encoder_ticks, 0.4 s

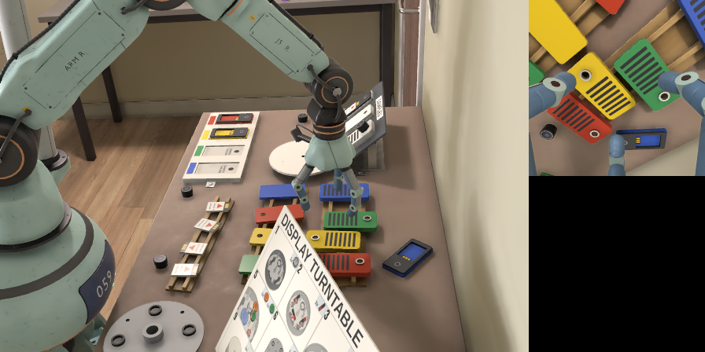R joints -20 42 92 -2 42 4, 505 192 99, -1 0 -100, 95 31 -1, 87, tips 0 -52 146, 45 26 147, -44 26 146. Torso joints 309. Base. Camera 563 -831 803, -15 84 -53, 99 12 -10
1817,2523,3095,2021,2524,2093,87,0,-52,146,45,26,147,-44,26,146,309,0,0,2048

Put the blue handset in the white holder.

1886,2614,2907,2034,2613,2333,88,0,-52,146,45,26,147,-45,26,146,309,0,0,2048
